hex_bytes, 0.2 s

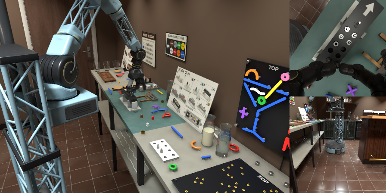R -80 529 1422, -13 99 8, 54 0 84, 5, tips 0 -16 158, 30 99 175, 0 12 160, -30 100 174. Base. Camera 1554, 0 37 93, 100 0 0

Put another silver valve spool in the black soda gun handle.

8E18708867F98077F5FFF800800800800800800800800800800800800800800800
